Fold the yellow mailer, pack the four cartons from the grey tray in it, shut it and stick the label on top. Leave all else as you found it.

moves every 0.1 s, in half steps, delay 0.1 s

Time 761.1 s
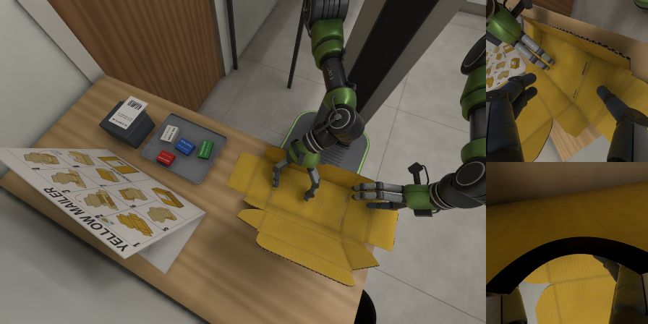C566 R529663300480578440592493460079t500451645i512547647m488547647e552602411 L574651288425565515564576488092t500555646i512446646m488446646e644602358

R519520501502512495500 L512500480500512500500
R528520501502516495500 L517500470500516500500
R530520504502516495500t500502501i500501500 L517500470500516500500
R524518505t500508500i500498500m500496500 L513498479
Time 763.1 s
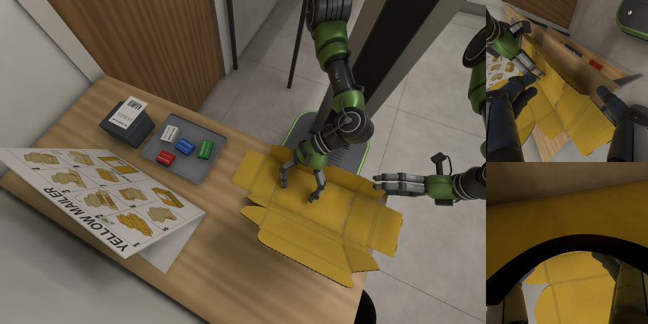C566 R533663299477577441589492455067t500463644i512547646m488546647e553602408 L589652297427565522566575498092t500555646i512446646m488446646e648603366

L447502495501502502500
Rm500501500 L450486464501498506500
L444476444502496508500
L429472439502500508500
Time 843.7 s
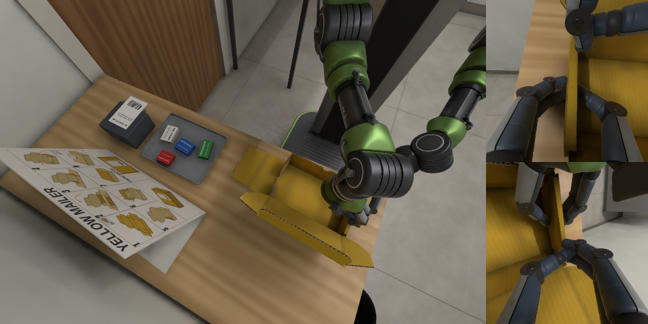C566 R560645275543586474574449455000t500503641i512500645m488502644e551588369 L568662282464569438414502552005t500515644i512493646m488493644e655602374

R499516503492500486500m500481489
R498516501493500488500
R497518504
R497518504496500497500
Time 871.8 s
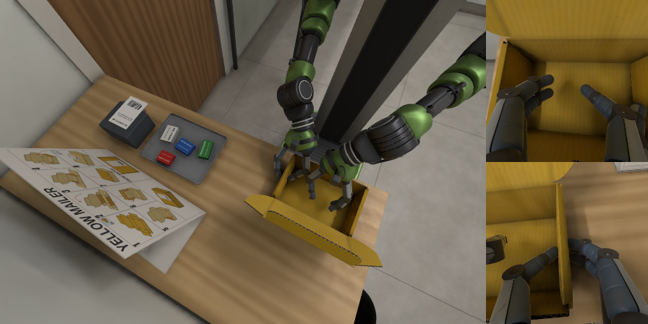C566 R524661311462569438414498551010t500481643i512507646m488509642e556601433 L549657290482582446415514550040t500529645i512472647m488472647e643602362

L500474504490528506500t500495500i500505500m500505500
L501446506481554511500
Rt500517494i500478489m500493497 L502430508473574513500t500495500i500505500m500505500
L499432507470578512500t500495500i500505500m500505500
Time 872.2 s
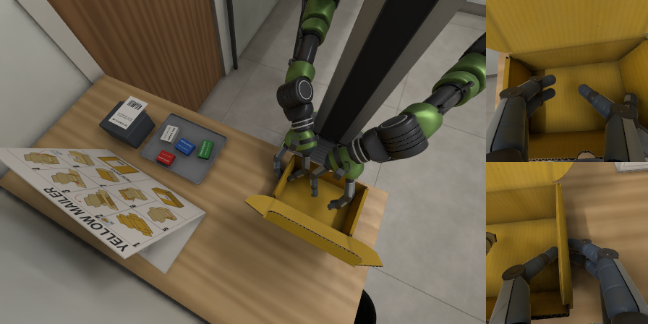C566 R524661310463569438414498551010t500481643i512507646m488509642e556601433 L548651290468577445426515565032t500525645i512476647m488476647e646603364

L495446507472580507500t500495500i500505500m500505500
L491462505471580498500t500495500i500505500m500505500
L489478504470578491500t500495500i500505500m500505500
L489488504466578489500t500495500i500505500m500505500
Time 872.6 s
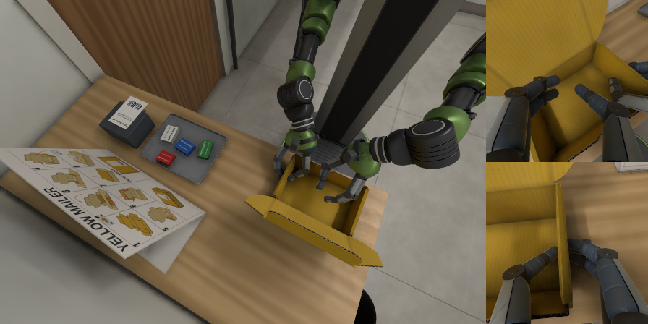C566 R524661310463569438414498551010t500481643i512507646m488508642e556601433 L547642292441567456465528589022t500520645i512481647m488481647e646603364

L489494504465578490500t500495500i500505500m500505500
L488494502463576491500t500495500i500505500m500505500
L488496502464576493500t500495500i500505500m500505500
L486496503462576494500t500495500i500505500m500505500
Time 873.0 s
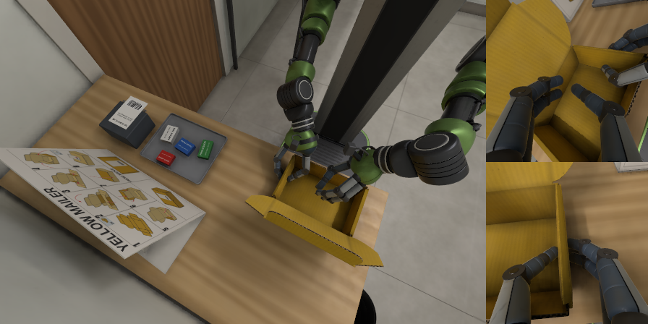C566 R524661310463569438414498551010t500481643i512507646m488508642e556601433 L544641292427563473511549586010t500514645i512487647m488487647e641602358

L483496503462576494500t500495500i500505500m500505500
L480498502461576496500t500495500i500505500m500505500
L480498502461576496500t500495500i500505500m500505500
L480498504462576498500t500497499i500503499m500503499
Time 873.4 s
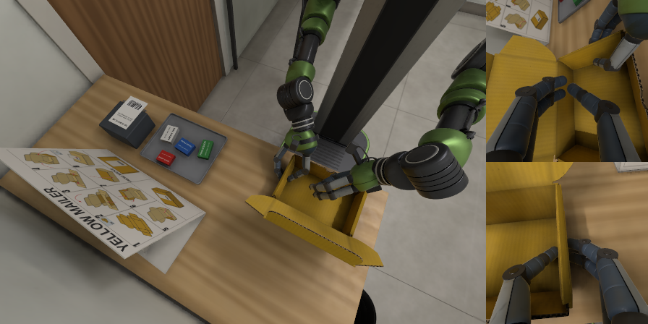C566 R524661310463569438414498551010t500481643i512507646m488508642e556601433 L541641293421561495548566558000t500508646i512492647m488492647e635601351

L475496505461576499500t500487493i500511495m500511495
L470496508461576499500t500477486i500519490m500519490
Rt500517494i500478488m500492496 L464496509461576499500t500471480i500524486m500524486
L457498513462574498500
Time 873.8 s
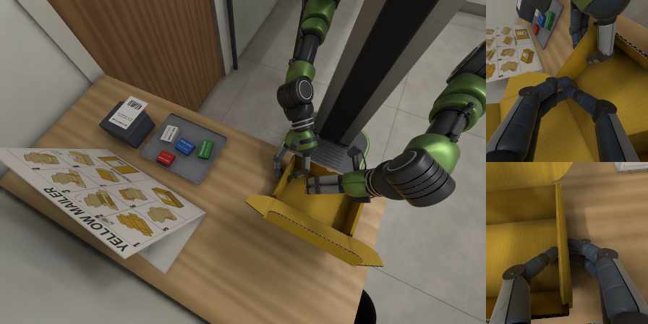C566 R524661310463569438414498551010t500481643i512507646m488508642e556601433 L536640294424563518565575513000t500501642i512498645m488498645e628598344

L445504517467564493500
L436510524469552485500t500479485i500519489m500519489
L431516529473540476500
L434520530476528472500
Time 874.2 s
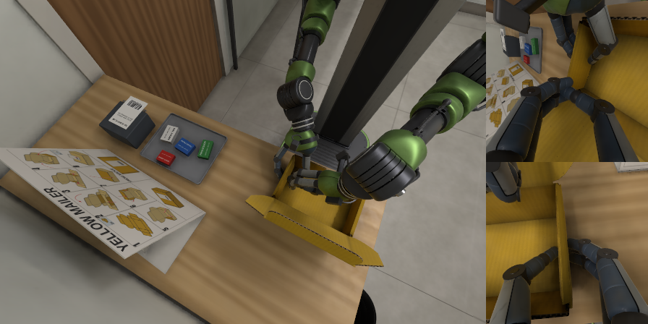C566 R524661310463569438414498551010t500481644i512507646m488508642e556601433 L526642298438572531566569472000t500498641i512500644m488500643e618594340

L454514521482516480500
hold
hold
hold
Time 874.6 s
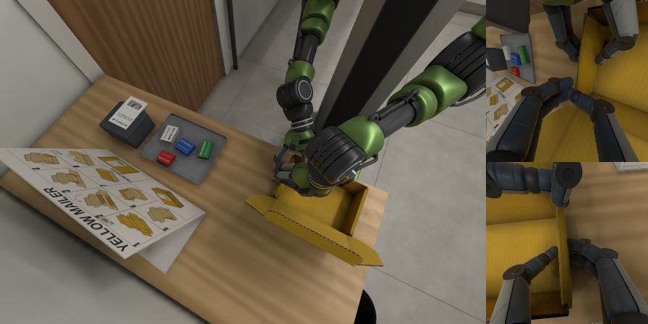C566 R523661311463569438414499551010t500481644i512507646m488508642e556601433 L518644301450581529570558459000t500498641i512501644m488501643e607589339

hold
hold
hold
L503500501
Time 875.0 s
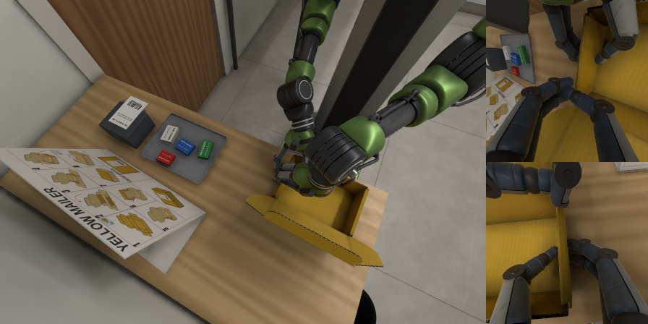C566 R524661311463569438414499551009t500481644i512507646m488508642e556601433 L519644301450581529570558459000t500498641i512501644m488501643e607589339

R503498501
hold
hold
L509502500500498500500
L514506497500496500500
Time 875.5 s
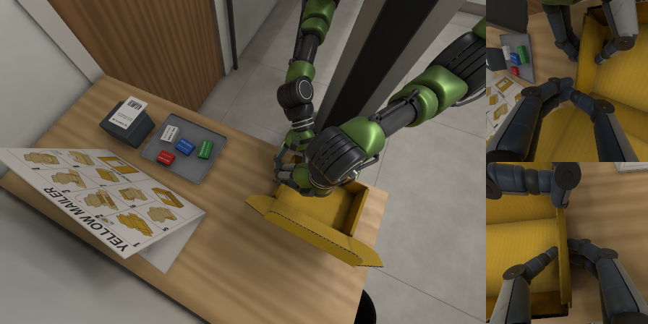C566 R524661310463569438414499551009t500481644i512507646m488508642e556601433 L519645301449581529570558459000t500498641i512501643m488501643e607589339

L512512498
L506514499
Rt500516495i500478488m500492496 L503514501
L503514501
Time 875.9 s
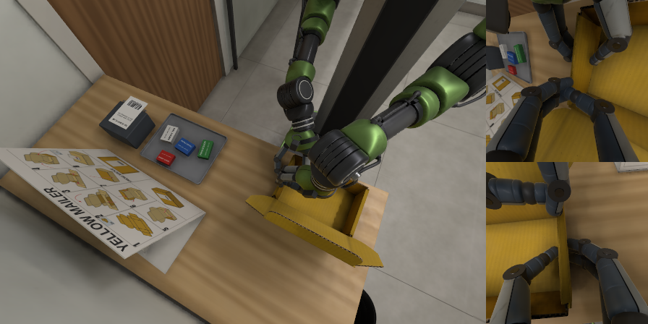C566 R524661310463569438414499551009t500481644i512507646m488508642e556601433 L520647300449581529571558460000t500498641i512501643m488501643e608590339

L502510499
Rt500517494i500476487m500490495 L503512501t500480486i500517490m500517490
Rt500520492i500474485m500488494 L503514501t500483489i500515492m500514492
Rt500523490i500472484m500486493 L503516501t500486492i500512494m500512494
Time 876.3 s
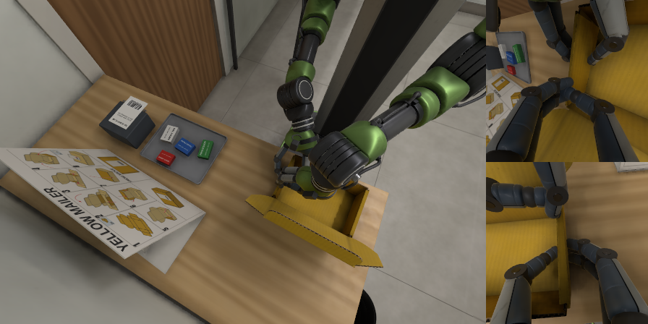C566 R524662311462569438414498551006t500483644i512505645m488506642e556601433 L521648300449581528571559460000t500498641i512501643m488501643e608590339

R503496501t500524488i500471482m500486492 L503518501t500490495i500509496m500509496
L503518501t500493496i500506497m500506497
Rt500524488i500470481m500485492 L501518502t500496499i500504499m500504499
Lt500500501i500501500m500501500
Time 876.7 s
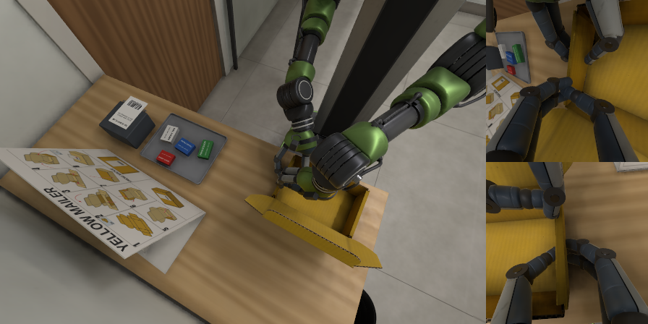C566 R523662311462569438414498551003t500484644i512504645m488505641e556601433 L521648299449581529570559460000t500498641i512499644m488499644e609590339

L499518503t500503502i500500501m500500501
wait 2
L499520503
L499524503
L499528503
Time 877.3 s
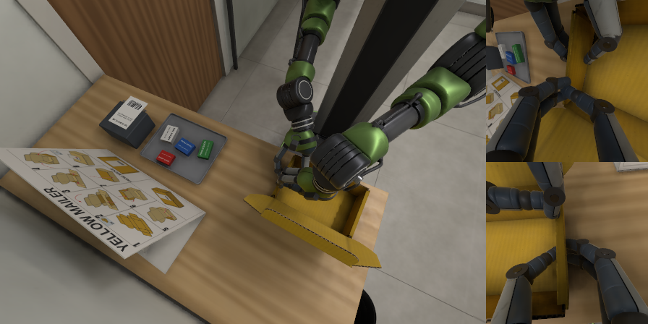C566 R523662311462569439414499551003t500484644i512504645m488504641e556601433 L521648299449581529570559460000t500499642i512497644m488497645e609590339

L499532503
L499534503
L499536503501498497500
hold
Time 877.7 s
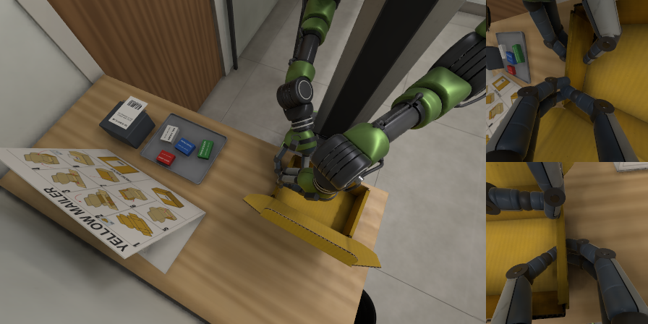C566 R523662311462569439414499551003t500484644i512504645m488504641e556601433 L522648299448580529570559460000t500498642i512496645m488496645e609590339

hold
hold
Rt500519492i500475486m500489495
R504498500t500514495i500479489m500493497
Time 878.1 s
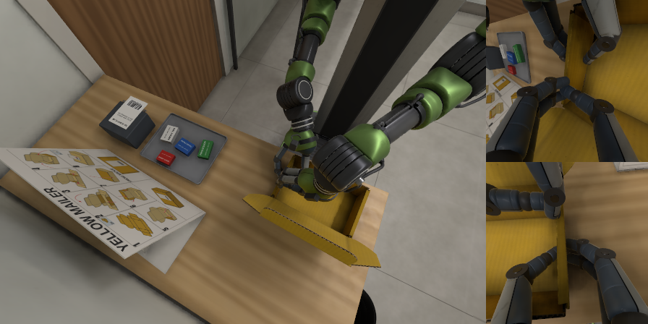C566 R523662311462569439414499551003t500484644i512504645m488504641e556602433 L522649299448580529569560460000t500498642i512496645m488495645e609590338

Rt500511497i500481491m500495498
R504500500t500509497i500482491m500497498
Rt500508498i500483492m500498499 Lt500503501
Rt500507498i500484493m500498499 Lt500502501i500504500m500504500
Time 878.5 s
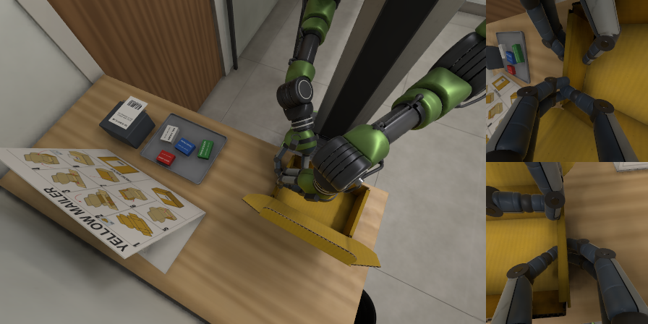C566 R523661311462569438414499551005t500483645i512505646m488505642e556602433 L522649299448580529570560460000t500498642i512496645m488495645e609590338

Rt500506498m500498499 Lt500501500m500505499
Rt500505498i500485493m500499499 Li500505499
Ri500484492 Lt500499500i500506499m500506499
Lt500499500
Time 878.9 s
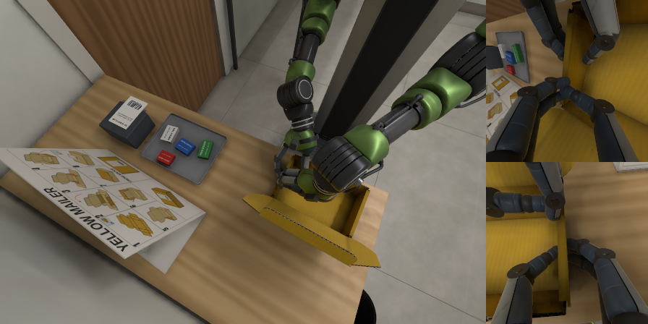C566 R524661311462569438414499551006t500483645i512506647m488506643e556601433 L522649299448580529570560461000t500498641i512496644m488496645e609590338

Rt500505498 Lt500498499i500507498m500507498
Rt500503499i500488495m500499500 Lt500497499
Rt500501499i500496498m500499500 L500530504i500508498m500508498
Rt500499500i500501500m500501500 L500534504t500496498i500508498m500508497
Rt500498500i500502500m500502500 Lt500496497i500509497m500509497
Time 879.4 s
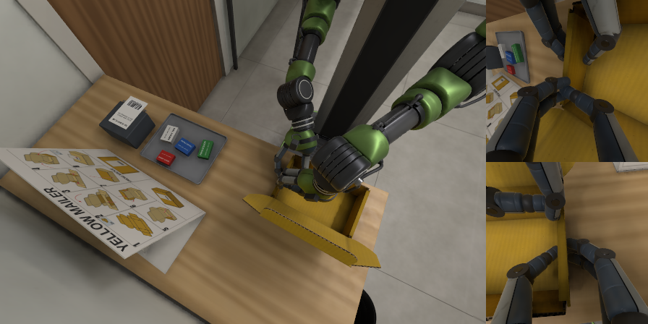C566 R524661311462569438414499551006t500483645i512506647m488507643e556601433 L522649299448580529570560461000t500497641i512497644m488496645e609590338

R502500499t500496500i500503500m500503500 L502536503t500495497
Rt500495500i500503499m500504500 L502538503t500495497i500510497m500510496
Rt500486500i500520499m500515502 Lt500494497i500511497m500511496
R499500498t500478500i500525499m500522503 Lt500493496i500512496
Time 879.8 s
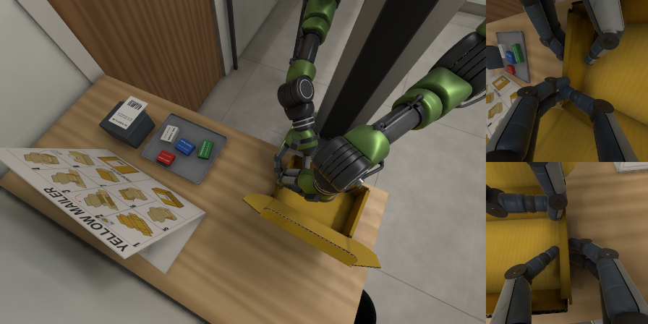C566 R524661311462569438414499551013t500480645i512510647m488509643e556601433 L522650299447580529569560461000t500497641i512496644m488496645e609590338

Rt500478499i500521500 L500538504m500513495
Rt500483499m500513502 Lt500492495i500513495
Rt500490499 Li500514495m500514495
Rt500496500i500501500 Lt500491494m500514494
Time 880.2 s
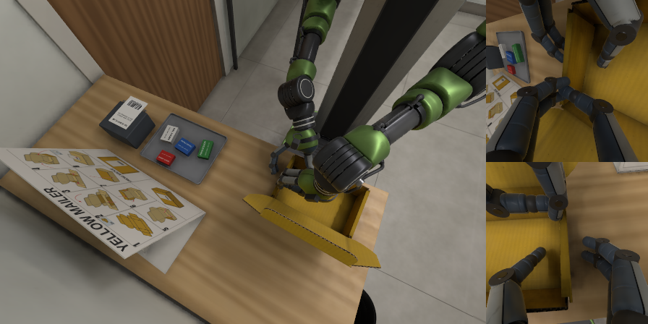C566 R524661311463569438414499551057t500457645i512532647m488530646e556601433 L522650299447580529569560461000t500496640i512496644m488496644e609590338

Rt500499500 Li500515494m500515494
Rt500503500m500501500 Lt500490494
Rt500507501 L494522501t500489493i500514494m500514494
R501496502500500500500t500511501 Lt500487492i500513493m500513493
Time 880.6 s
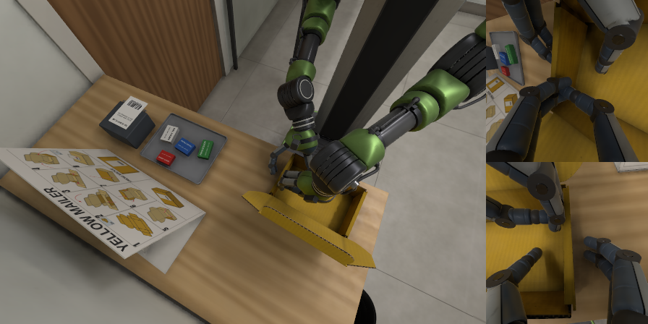C566 R524661311463569438414499551062t500453645i512533647m488532647e556602433 L522655299449581529571559461000t500498641i512499644m488499644e609590339

Rt500510501 Lt500486491i500514493m500514493
Lt500485490i500515492m500515492
L504498503
L504490500t500484489i500515491m500515491
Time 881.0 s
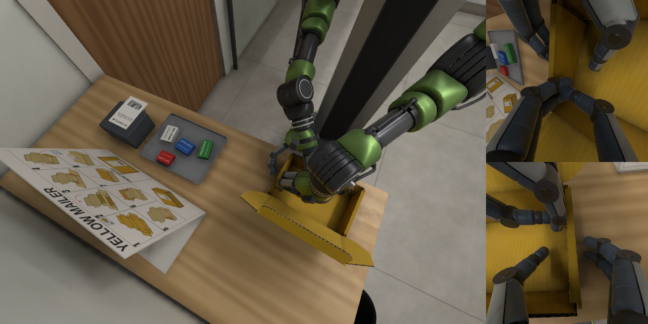C566 R524661311463569438414499551052t500464646i512533647m488533646e556601434 L522654299449581529571559461000t500498641i512500644m488500644e609590339

R499502498 L509474495500502500500t500483489i500516491m500516491
L511454496502504503500t500483488
L510438501506508510500t500482487i500517490m500517490
L507442505507508512500t500481487
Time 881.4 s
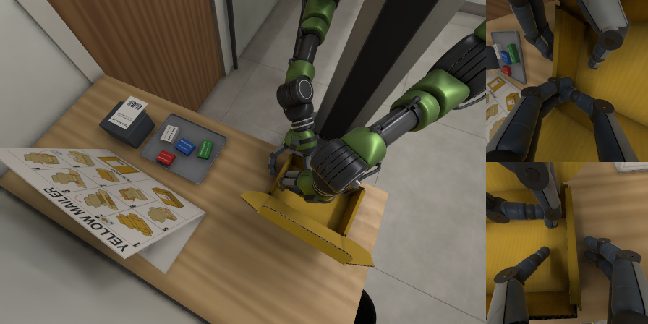C566 R524661310463570439414499551051t500465646i512533647m488533646e556601433 L522650299449581529570559460000t500497641i512500644m488500644e610590339

L505464504i500518490m500518490
Lt500480486i500518489m500518489
Li500519489
Lt500479485m500519489
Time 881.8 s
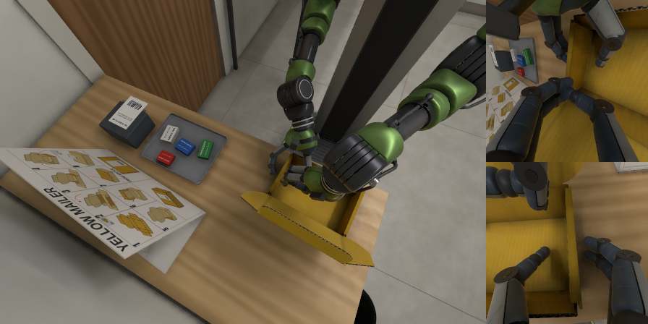C566 R524661311463569438414499551051t500465646i512533647m488533646e556601433 L523643299446577533566564460000t500497641i512501644m488501644e612591339

Li500519488m500519488
L510492501506494506500
L526482502515482515500i500518489m500518489
R503490501 L552476494523468521500i500519489m500519489
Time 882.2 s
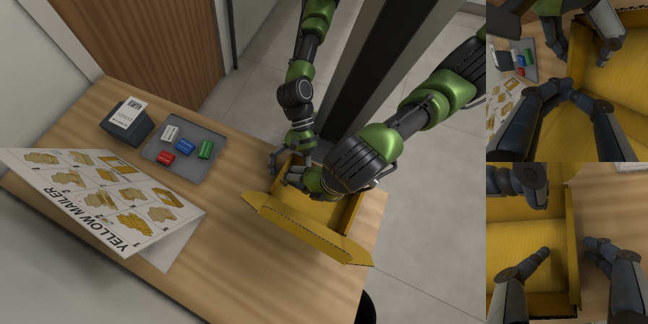C566 R524661310463569438414499551051t500465646i512533647m488533646e556601433 L523643299445576534565565461000t500497641i512501644m488501644e612591339

R504476503 L580476483528456521500
R505450504502502499500 L603478470529452518500
R505420504503504496500 L614480462528452517500t500481487i500517490m500517490
R503408505504504495500 L615484456526452518500t500482487i500516490m500516490
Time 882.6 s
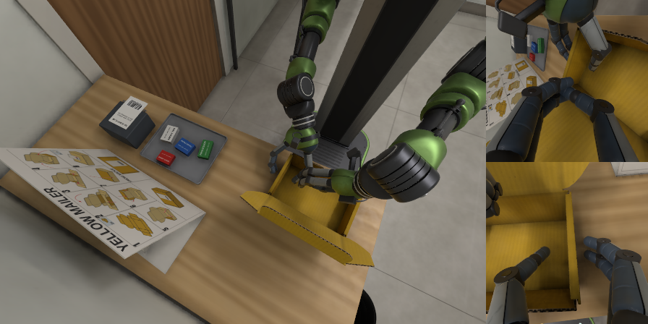C566 R524657311463570439414499551051t500465646i512533647m488533646e557601434 L535638296429564529563576487000t500497641i512501644m488501644e625597343

R501416506504504495500 L613488453527452515500
R498440505504502495500 L610492450528450514500t500481487i500517490m500517490
R497458504504502495500 L606494448530450513500t500480486
R495472503505500497500 L603496450532448512500t500481487
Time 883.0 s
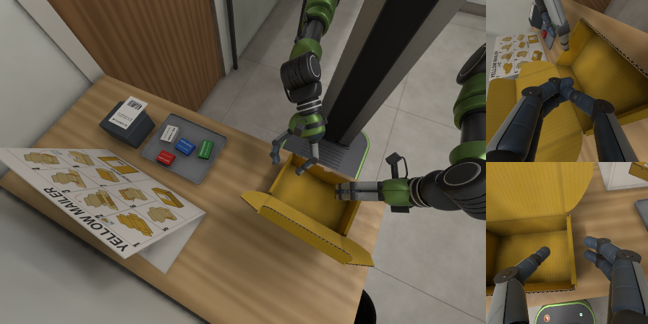C566 R524642312464572441415500553051t500465646i512533647m488533646e557601436 L555636287416552515554582519000t500497641i512501644m488501644e638601349

R491478505507500496500 L598498450532448512500i500516490m500516490
R489482509507500496500 L594498455532448512500
R487484510507500496500 L589498455532448512500
R487486510507500496500 L584498458532448512500i500517490m500517490
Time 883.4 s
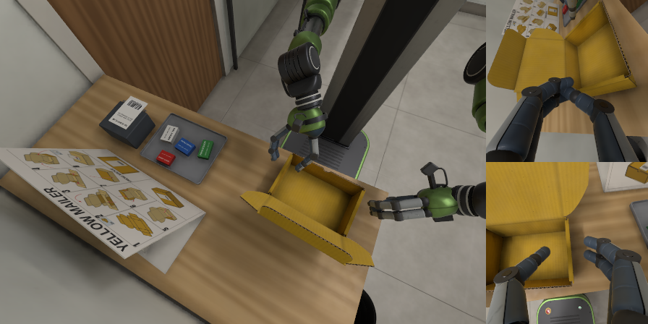C566 R523638312466576444415500553051t500465646i512533647m488533646e557601434 L573635278411544496537578550000t500497641i512501644m488501644e644602353

R484488509507500496500 L581498460531448510500
R483492510507500496500 L576498460531448510500
R482496512509500495500 L572498460531448510500i500516490m500516490
R485496510507500496500 L557498471525458509500
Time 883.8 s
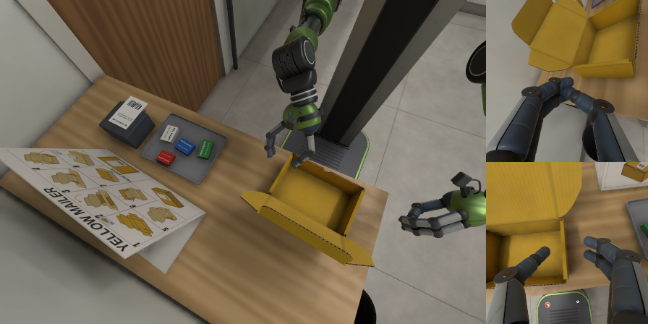C566 R520636314468579447415500553051t500465646i512533647m488533646e557602432 L588634269412541475511567573000t500497641i512501644m488501644e647602356

L532498484515476506500
Li500517490m500517490
hold
hold
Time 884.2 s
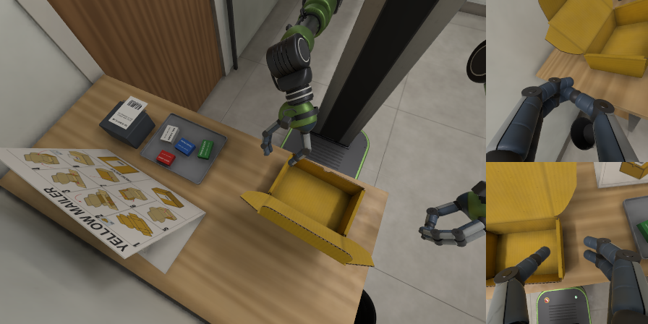C566 R518636315469581450415500552051t500465646i512533647m488533646e556602430 L595634265416541464494559581000t500497641i512501644m488501644e647602357

Li500516490m500516490
hold
L499498503
L497498504i500517490m500517490
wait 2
Li500516490m500516490
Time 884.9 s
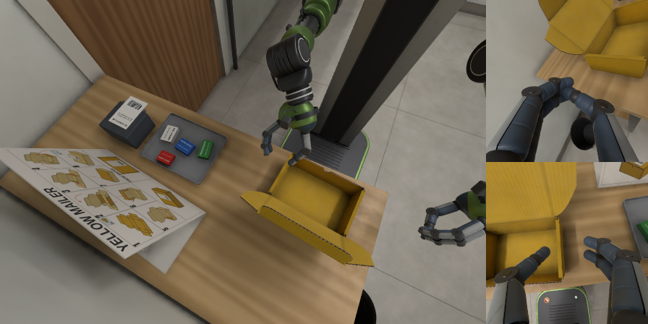C566 R518636315469581450415500552051t500465646i512533647m488533646e556602430 L595634265416541464494559581000t500497641i512501644m488501644e647602357

hold
hold
Li500517490m500517490
hold
hold
Li500516490m500516490
hold
hold
Li500517490m500517490
hold
hold
Li500516490m500516490
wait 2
Li500517490m500517490
hold
B501493496
Li500516490m500516490 B502479488
B502468482
